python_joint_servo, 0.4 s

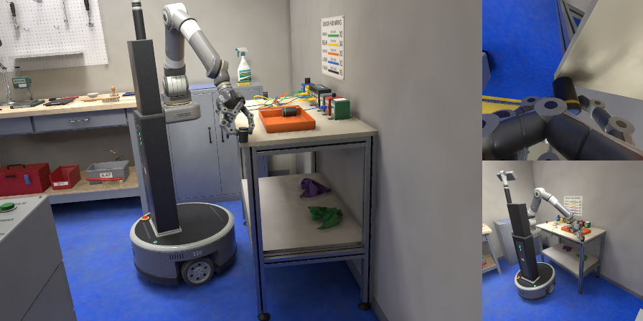R joints 95 28 15 105 -18 20 -78, 152 -670 908, 11 -51 -85, 99 4 10, 31, tips 0 -22 167, 30 -49 55, 0 32 181, -30 -50 52. Torso joints 660. Base. Camera -406 -2128 1274, 33 89 -30, 93 -37 -8
arm.servo_j([1.666, 0.482, 0.262, 1.824, -0.312, 0.352, -1.369])
arm.gripper.move(0.031)
arm.move_thumb(0.000, -0.022, 0.167)
arm.move_index(0.030, -0.049, 0.055)
arm.move_middle(0.000, 0.032, 0.181)
arm.move_ring(-0.030, -0.050, 0.052)
torso.move(0.660)
base.move(0.000, 0.000, 0.000)

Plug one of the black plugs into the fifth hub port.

arm.servo_j([1.663, 0.482, 0.260, 1.825, -0.314, 0.351, -1.367])
arm.gripper.move(0.015)
arm.move_thumb(0.000, -0.013, 0.161)
arm.move_index(0.030, -0.010, 0.027)
arm.move_middle(0.000, 0.017, 0.178)
arm.move_ring(-0.030, -0.007, 0.024)
